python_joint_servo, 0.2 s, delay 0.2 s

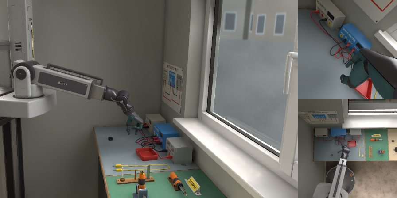R joints -6 76 42 18 -54 -33, 603 119 98, -17 -4 -98, 83 53 -17, 12, tips 15 26 122, 15 69 123, 6 36 87, -9 31 78, -18 32 70. Torso joints 690. Base. Camera 857 -1565 678, -10 97 -22, 99 11 4
arm.servo_j([-0.110, 1.330, 0.042, 0.308, -0.939, -0.572])
arm.gripper.move(0.012)
arm.move_thumb(0.015, 0.026, 0.122)
arm.move_index(0.015, 0.069, 0.123)
arm.move_middle(0.006, 0.036, 0.087)
arm.move_ring(-0.009, 0.031, 0.078)
arm.move_little(-0.018, 0.032, 0.070)
torso.move(0.690)
base.move(0.000, 0.000, 0.000)

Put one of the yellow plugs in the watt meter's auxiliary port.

arm.servo_j([0.111, 1.333, 0.068, 0.534, -1.194, -1.350])
arm.move_little(-0.018, 0.033, 0.071)
